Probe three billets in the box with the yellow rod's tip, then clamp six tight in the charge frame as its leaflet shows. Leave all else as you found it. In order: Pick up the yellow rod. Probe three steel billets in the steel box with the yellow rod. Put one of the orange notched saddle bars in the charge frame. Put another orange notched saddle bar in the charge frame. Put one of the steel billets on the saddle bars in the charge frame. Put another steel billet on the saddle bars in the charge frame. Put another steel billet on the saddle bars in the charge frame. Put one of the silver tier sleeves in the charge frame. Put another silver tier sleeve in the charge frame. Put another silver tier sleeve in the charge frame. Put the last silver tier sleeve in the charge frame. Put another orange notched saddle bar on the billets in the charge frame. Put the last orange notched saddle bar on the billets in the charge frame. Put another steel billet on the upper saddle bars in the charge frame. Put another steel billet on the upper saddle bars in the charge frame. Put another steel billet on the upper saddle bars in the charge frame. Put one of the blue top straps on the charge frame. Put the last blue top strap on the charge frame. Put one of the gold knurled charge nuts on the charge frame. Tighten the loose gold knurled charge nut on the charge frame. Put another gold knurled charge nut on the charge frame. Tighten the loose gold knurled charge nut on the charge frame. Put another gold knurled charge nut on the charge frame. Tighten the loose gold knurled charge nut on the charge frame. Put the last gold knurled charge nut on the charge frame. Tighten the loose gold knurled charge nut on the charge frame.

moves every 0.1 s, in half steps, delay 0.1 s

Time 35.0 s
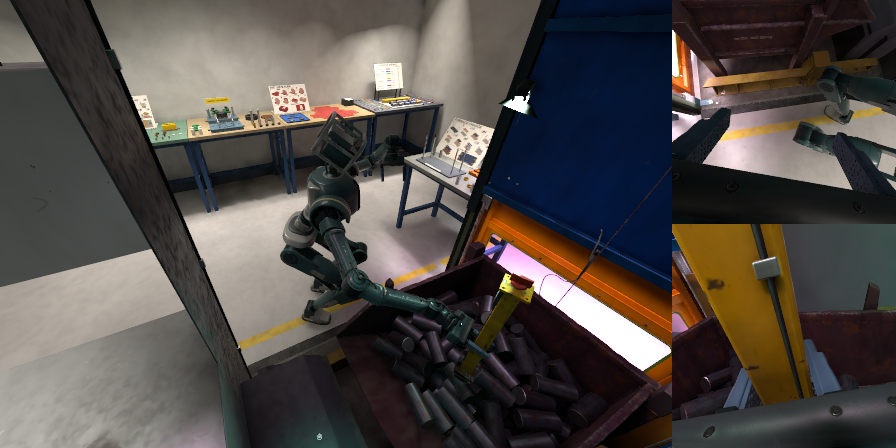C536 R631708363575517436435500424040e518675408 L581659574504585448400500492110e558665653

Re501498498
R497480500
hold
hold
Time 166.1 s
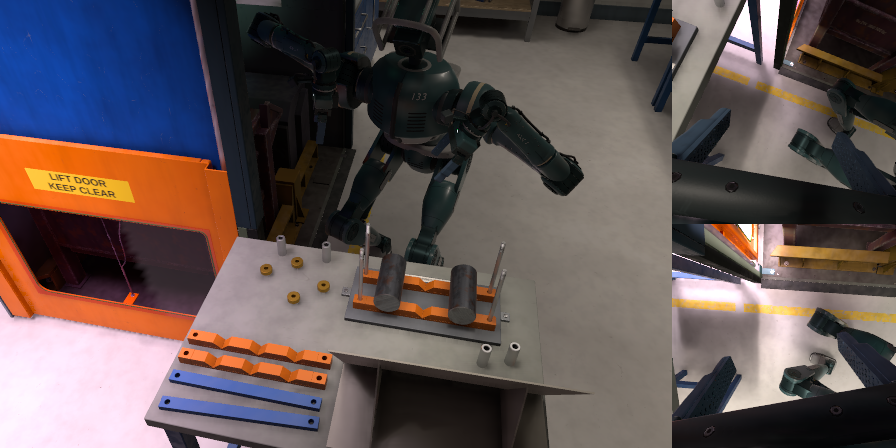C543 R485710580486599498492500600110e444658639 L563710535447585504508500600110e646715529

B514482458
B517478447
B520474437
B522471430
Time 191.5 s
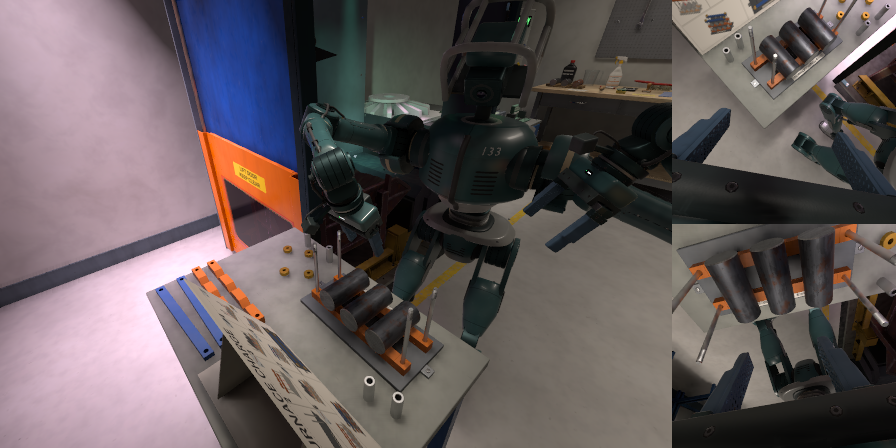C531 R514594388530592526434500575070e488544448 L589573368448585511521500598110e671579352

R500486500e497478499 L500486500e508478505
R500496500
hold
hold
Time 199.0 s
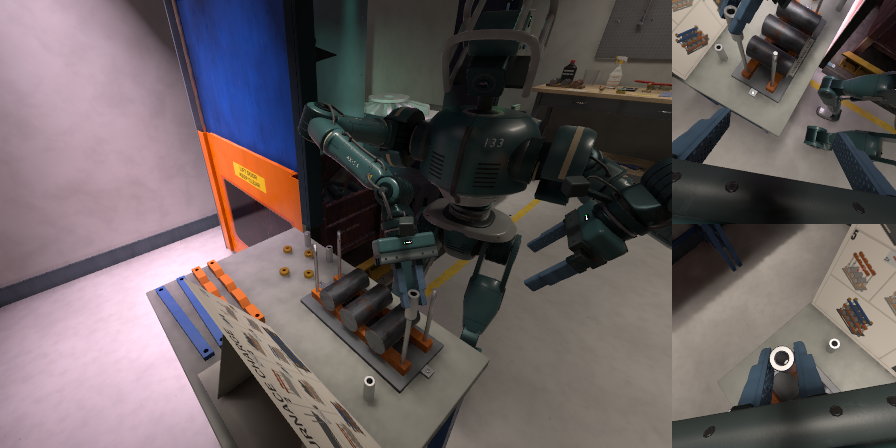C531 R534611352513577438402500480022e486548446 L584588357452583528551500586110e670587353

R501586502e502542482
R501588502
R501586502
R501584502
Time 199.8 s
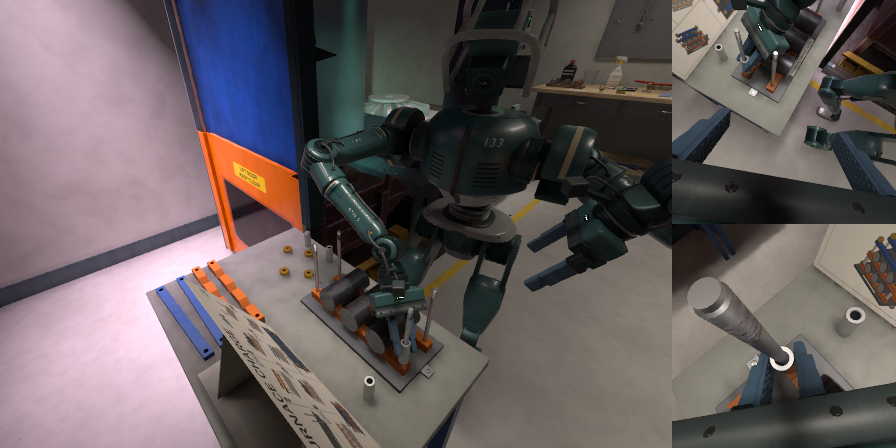C531 R534643352513577437402500480026e488567441 L583587357452583528551500586110e670586353

R499506503
hold
hold
hold
R494468523
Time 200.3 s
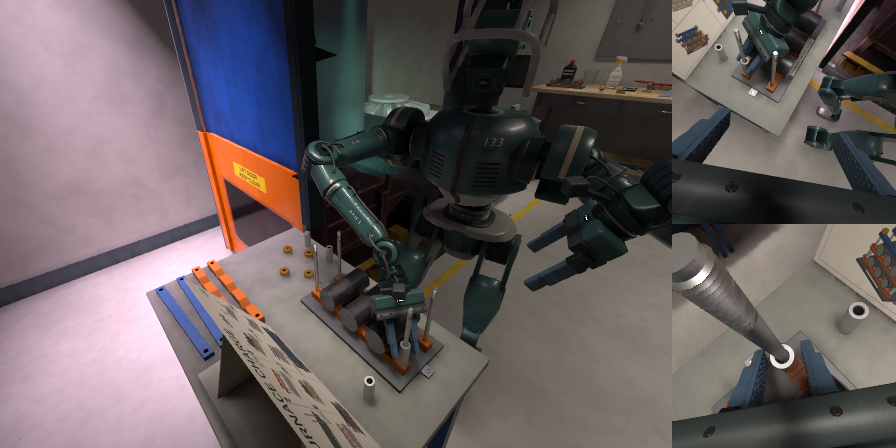C531 R534644352512577438402500480036e488568441 L584588357452583528551500586110e670587353

R491430544
R492398539499500498503e475426542
R496384519e490412533
R495376503500498500500 L502500499
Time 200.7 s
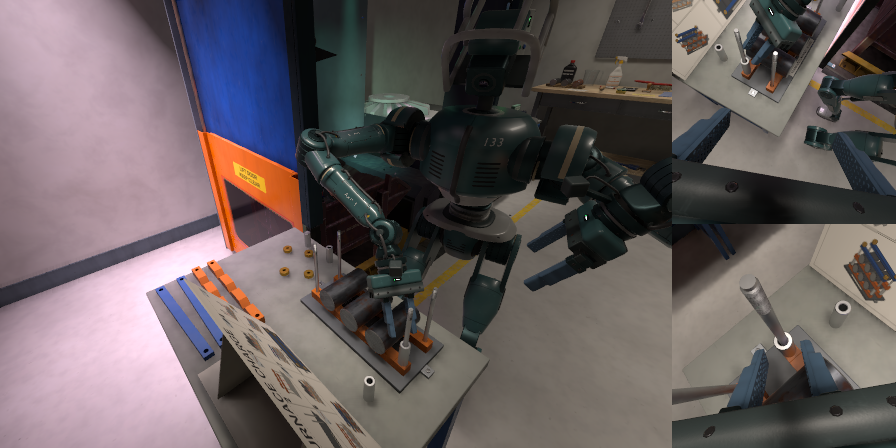C531 R532628359513577437402500480039e483554449 L583588357452583528551500586110e670587353

R490376495500494500500
R470400484500482500500
R451426472500470500500e485504524
R434466464500462500500e474570512
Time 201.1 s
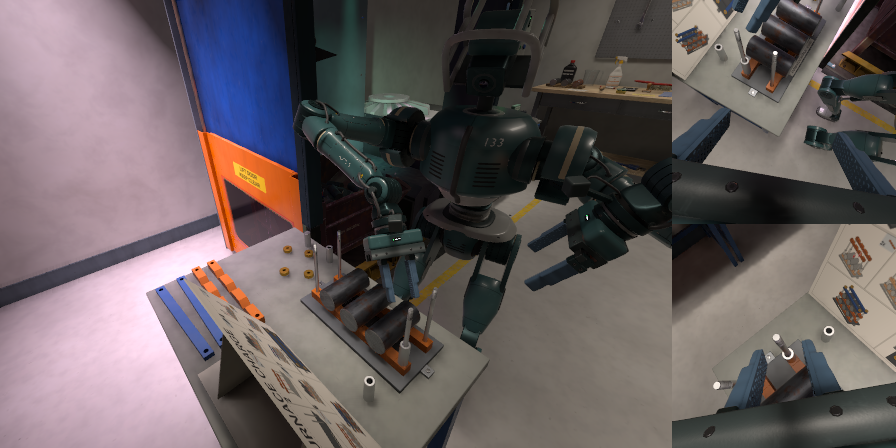C531 R528605357518577439404500472039e481545455 L584587357452583528551500586110e670587353

R424518464500456500500e477614498
R426568467500456500500
R446600476498466501500
R465616482498476501500
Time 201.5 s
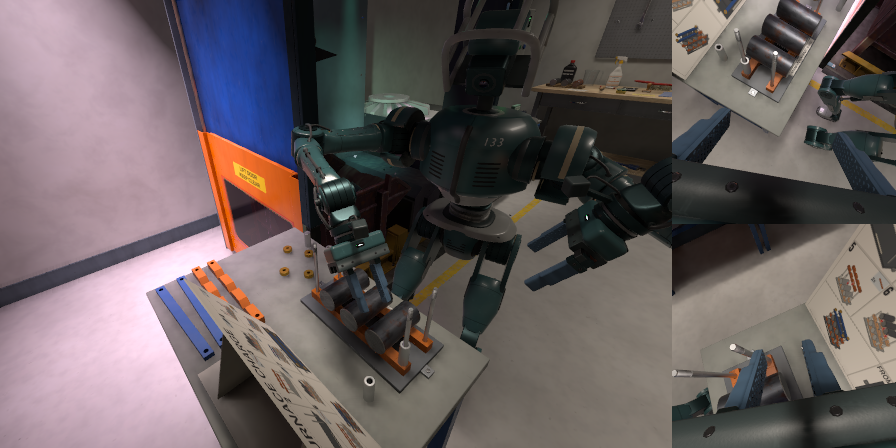C531 R514611350536577447417501444039e480568452 L584587357452583528551500586110e670586353

R473620489498484501500
R483610492498488501500e520560482
R487590494498492501500
R491558497
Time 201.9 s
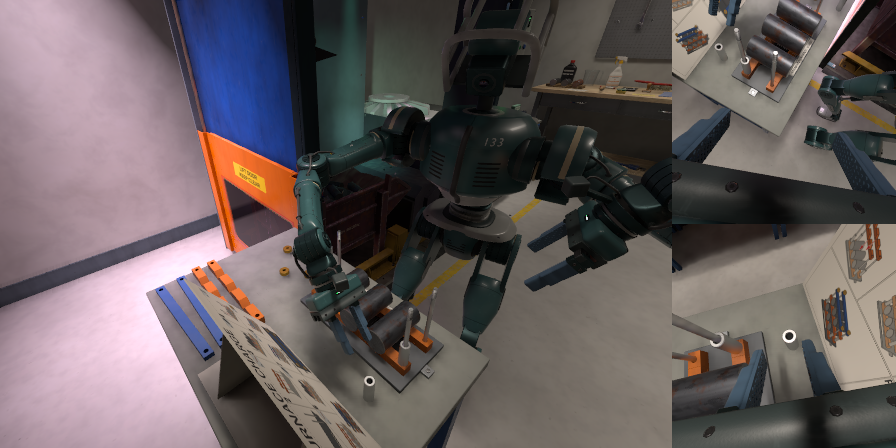C531 R509634347542576451424501435039e484582448 L584588357452583528551500586110e670587353

R497526499501498502500
hold
hold
R498500501
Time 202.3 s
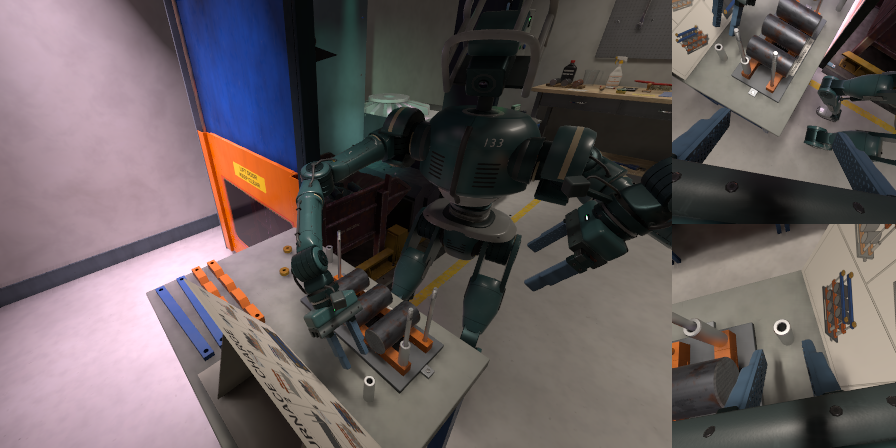C531 R508639347543577452425500434039e485583447 L584587357452583528551500586110e670587353

R506510491
R523528473
R534542464
R530546466
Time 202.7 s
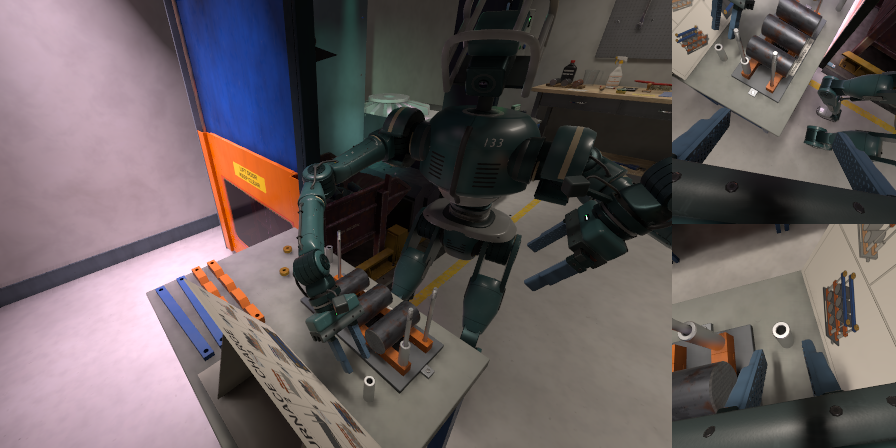C531 R511643343543577452425500434039e490587442 L584587357452583528551500586110e670587353

R523542473
R518532481
R510518489500500500461
hold
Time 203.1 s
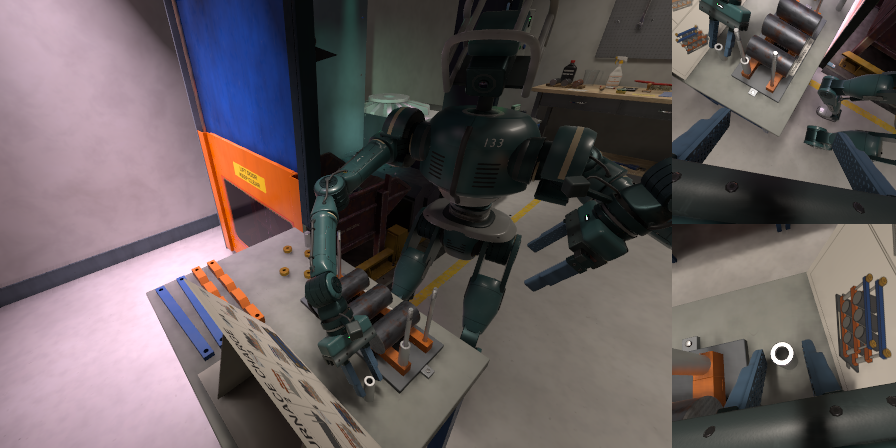C531 R516651338543577452425500434039e496591437 L584588357452583528551500586110e670587353

hold
R502500499
hold
hold
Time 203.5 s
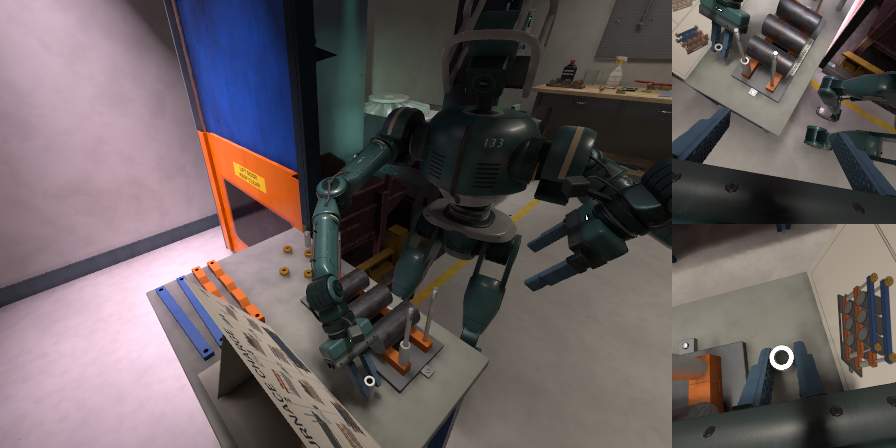C531 R516651338543577452425500434022e496591437 L584587357452583528551500586110e670587353

hold
hold
R500478500
R499452498
R499418498e474450508
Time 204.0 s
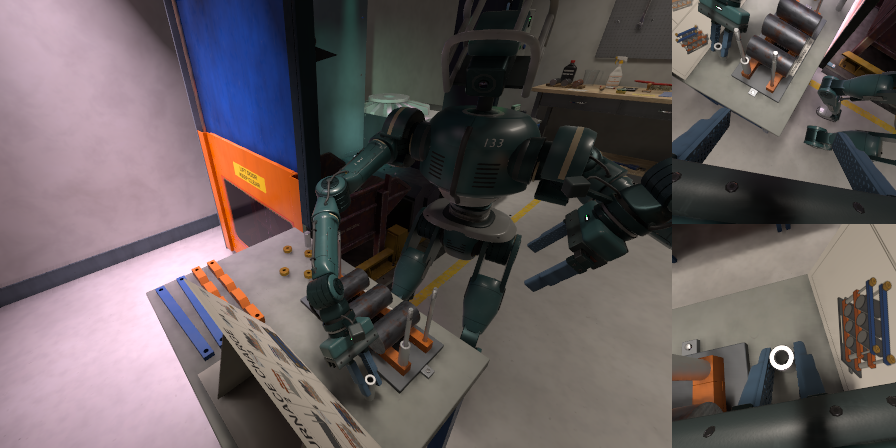C531 R516647337543577452425500434022e495589438 L584588357452583528551500586110e670587353

R499394498e472436509
R499378498e476434511
R500372500499500498500e479434509
R505372504499502498500e482432512
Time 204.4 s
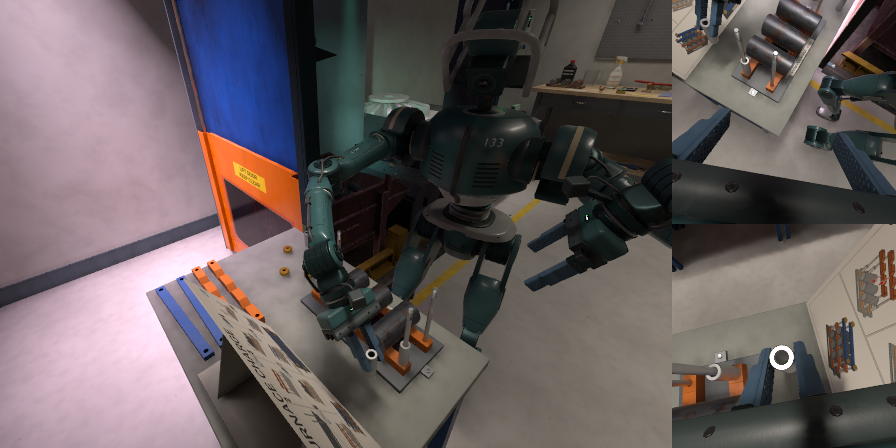C531 R516623338543577452425500434022e489575439 L584587357452583528551500586110e670586353

R514372510500508500500e479428516
R539388527500516500500e474424534
R561412546500526500500e470422549
R577448562500532500500e477422549
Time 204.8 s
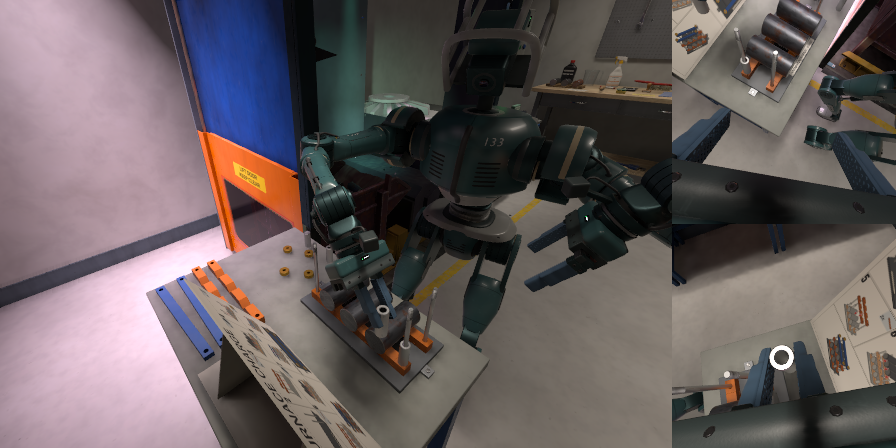C531 R521602342538577448419500441022e486563443 L584588357452583528551500586110e670586353

R589474571499536498500e491420537
R593496573501538497500e505424523
R590502572502538496500e519430507
R578506564502532496500e524448494
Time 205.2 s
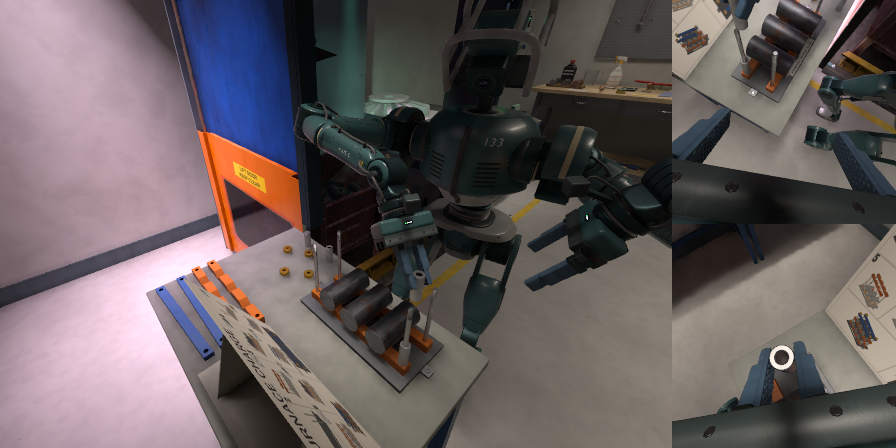C531 R541597359520577439405499468022e485543451 L584587357452583528551500586110e670587353

R559506550501526497500
R536502529502516499500
hold
hold
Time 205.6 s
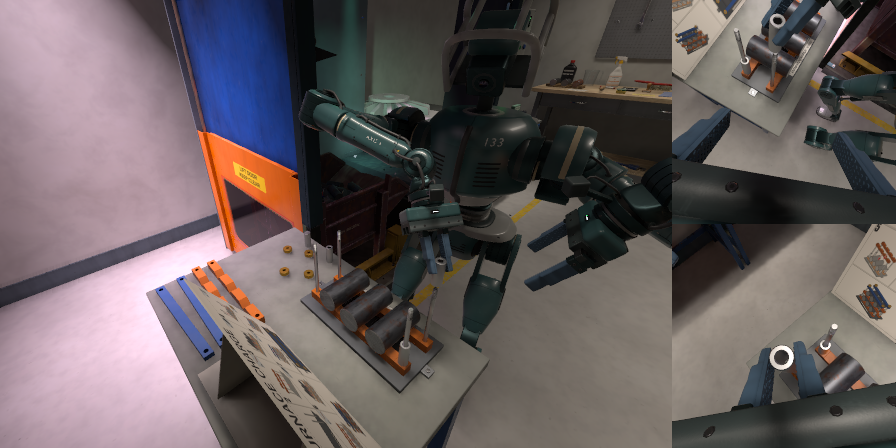C531 R549598366512577437402500480022e488538449 L584587357452583528551500586110e670587353

R500500500499500498500
hold
hold
R500508500501500502500
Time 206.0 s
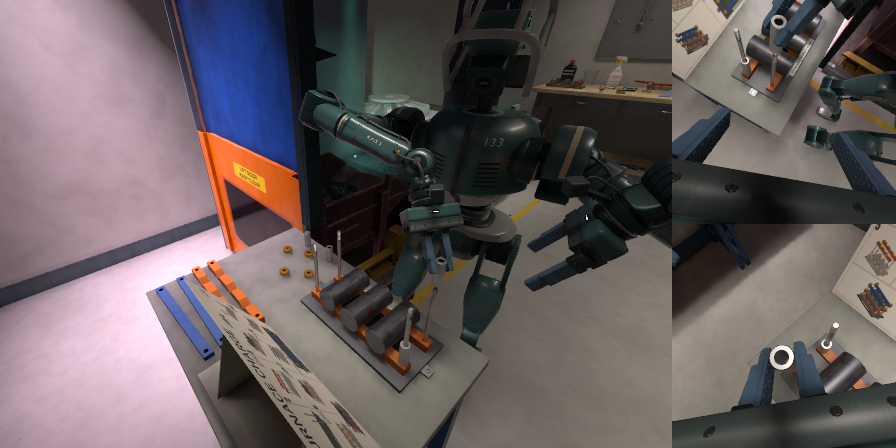C531 R549598366513576437402500480022e488538449 L584587357452583528551500586110e670587353

R500516500
R500516500
R500512500
R500514500
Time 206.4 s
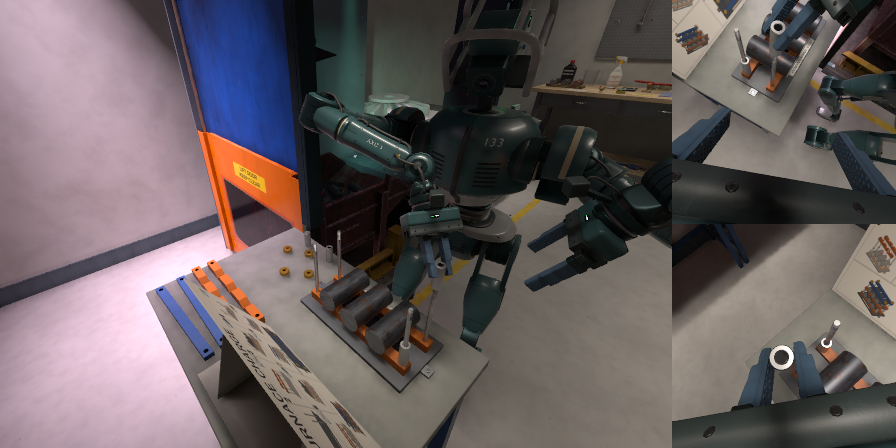C531 R549601366512577437402500480022e488540448 L584587357452583528551500586110e670587353

R500516500
R499512503
hold
hold
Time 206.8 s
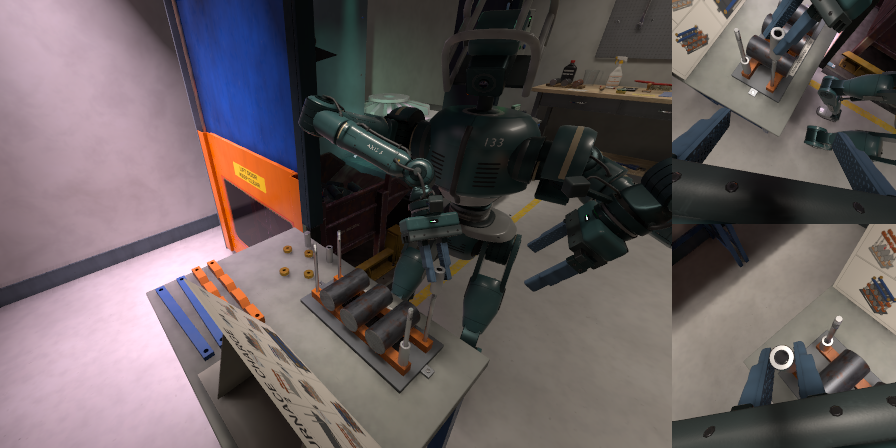C531 R549604366512577437402500480022e487541448 L584587357452583528551500586110e670587353

hold
R500534500e503512491
R500570500
R500588500
R500586500
